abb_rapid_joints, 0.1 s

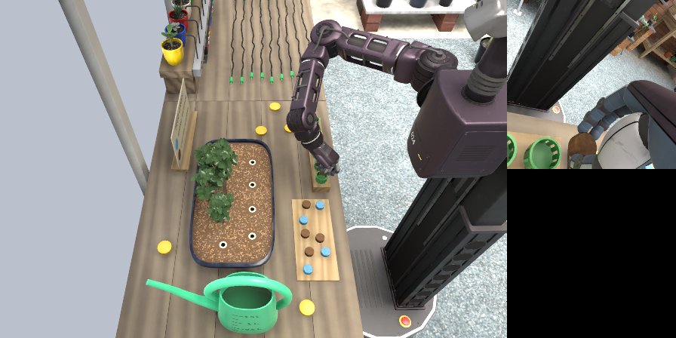R joints 84 44 -112 115 114 -64 -91, 308 -98 114, 0 0 -100, -86 51 0, 21, tips 12 21 104, 20 53 106, 5 56 105, -9 35 49, -18 35 44. Torso joints 720. Base. Camera 537 601 1060, -1 -60 -80, -100 2 -1
MoveAbsJ [83.8,44.4,-111.8,115.3,113.9,-63.9,-91.2], vmax, fine, tool0;
g_MoveTo 20.8;
Set_thumb [12.2,20.8,104.4];
Set_index [20.2,52.8,105.8];
Set_middle [5.4,55.7,105.3];
Set_ring [-8.7,35.0,48.8];
Set_little [-18.1,35.1,44.2];
Set_torso [720.4];
Set_base [0.0,0.0,0.0];

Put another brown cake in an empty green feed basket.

MoveAbsJ [84.7,47.5,-111.6,116.7,114.3,-65.7,-92.3], vmax, fine, tool0;
g_MoveTo 6.3;
Set_thumb [13.2,30.2,103.0];
Set_index [19.1,47.4,104.9];
Set_middle [5.3,52.7,104.4];
Set_ring [-8.9,35.2,48.8];
Set_little [-17.7,35.1,44.1];
